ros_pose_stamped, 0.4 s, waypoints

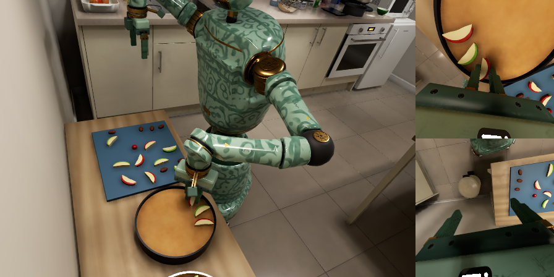R 407 -164 271, 0 0 -100, 0 100 0, 110. L 448 403 57, 0 0 -100, 63 -78 0, 20. Base. Camera 730 792 704, -46 -60 -65, -85 50 14
right_pose: {position: {x: 0.4067, y: -0.1635, z: 0.2712}, orientation: {x: 0.000, y: -1.000, z: 0.000, w: 0.001}}
right_gripper: {position: 0.1100}
left_pose: {position: {x: 0.4480, y: 0.4033, z: 0.0569}, orientation: {x: -0.943, y: -0.334, z: 0.000, w: 0.002}}
left_gripper: {position: 0.0201}
base: {forward: 0.0000, left: 0.0000, turn_left: 0.000}

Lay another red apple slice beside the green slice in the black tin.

right_pose: {position: {x: 0.4067, y: -0.1637, z: 0.2712}, orientation: {x: 0.000, y: -1.000, z: 0.000, w: 0.001}}
left_pose: {position: {x: 0.4474, y: 0.4034, z: 0.0509}, orientation: {x: -0.943, y: -0.334, z: 0.000, w: 0.002}}
left_gripper: {position: 0.0351}
